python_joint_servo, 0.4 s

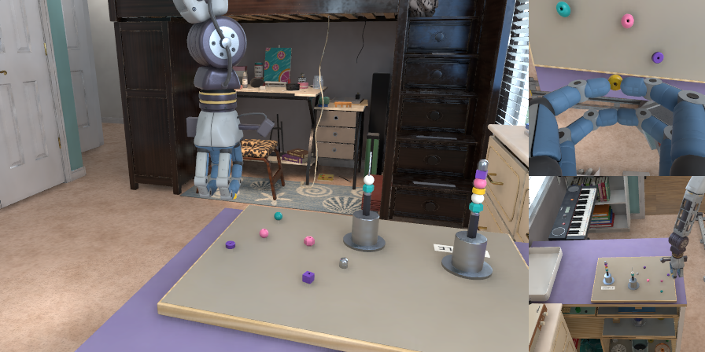R joints -12 53 106 1 20 124, 715 108 82, 0 0 -100, -38 -92 0, 10, tips 18 -14 132, 18 12 131, -18 6 129, -18 -6 129. Torso joints 551. Base. Camera 631 -570 334, 22 93 -30, 97 -23 0
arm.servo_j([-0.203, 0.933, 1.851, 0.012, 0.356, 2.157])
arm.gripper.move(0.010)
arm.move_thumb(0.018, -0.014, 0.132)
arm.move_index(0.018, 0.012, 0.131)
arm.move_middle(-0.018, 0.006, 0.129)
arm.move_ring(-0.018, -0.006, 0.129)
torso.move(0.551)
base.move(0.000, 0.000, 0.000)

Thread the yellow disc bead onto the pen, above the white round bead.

arm.servo_j([-0.122, 0.900, 1.662, 0.001, 0.584, 1.959])
arm.gripper.move(0.000)
arm.move_thumb(0.018, -0.007, 0.128)
arm.move_index(0.018, 0.001, 0.126)
arm.move_middle(-0.018, 0.000, 0.126)
arm.move_ring(-0.018, 0.000, 0.126)
